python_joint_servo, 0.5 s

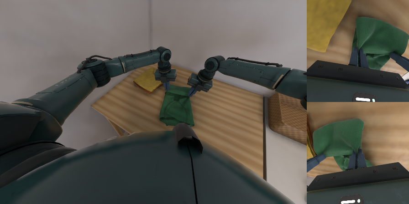R joints 86 25 -102 74 98 -66 51, 547 -94 827, 2 21 -98, -9 -97 -21, 4. L joints 74 15 -80 63 83 -80 41, 560 47 827, -2 -20 -98, -7 -98 20, 5. Torso joints 357. Base. Head 14 53. Camera 101 18 1277, 59 15 -79, 25 -97 0
right.servo_j([1.497, 0.438, -1.788, 1.286, 1.713, -1.148, 0.896])
right.gripper.move(0.004)
left.servo_j([1.286, 0.268, -1.399, 1.091, 1.442, -1.394, 0.712])
left.gripper.move(0.005)
torso.move(0.357)
base.move(0.000, 0.000, 0.000)
head.move(0.248, 0.919)

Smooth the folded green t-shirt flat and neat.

right.servo_j([1.410, 0.538, -1.754, 1.332, 1.779, -0.987, 0.787])
right.gripper.move(0.000)
left.servo_j([1.191, 0.355, -1.313, 1.138, 1.519, -1.289, 0.615])
left.gripper.move(0.006)
